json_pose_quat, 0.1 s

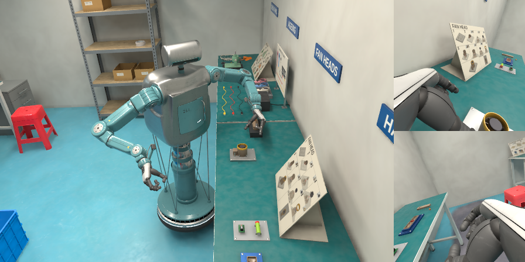R 459 -463 148, 78 38 -50, 44 -90 0, 17, tips 17 24 106, 17 69 107, 7 44 74. L 435 219 135, 4 -76 -65, -100 -6 0, 63, tips 15 6 125, 15 -100 126, 6 -44 74. Base. Camera 1395 -1030 1045, -66 56 -50, 67 74 -7
{"right": {"position": [0.459, -0.463, 0.148], "rotation": [0.114, -0.844, -0.196, -0.487], "gripper": 0.017, "thumb": [0.017, 0.024, 0.106], "index": [0.017, 0.069, 0.107], "middle": [0.007, 0.044, 0.074]}, "left": {"position": [0.435, 0.219, 0.135], "rotation": [0.288, 0.662, -0.622, 0.303], "gripper": 0.063, "thumb": [0.015, 0.006, 0.125], "index": [0.015, -0.100, 0.126], "middle": [0.006, -0.044, 0.074]}, "base": [0.000, 0.000, 0.000]}

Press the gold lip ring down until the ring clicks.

{"left": {"position": [0.436, 0.229, 0.136], "middle": [0.006, -0.044, 0.075]}}
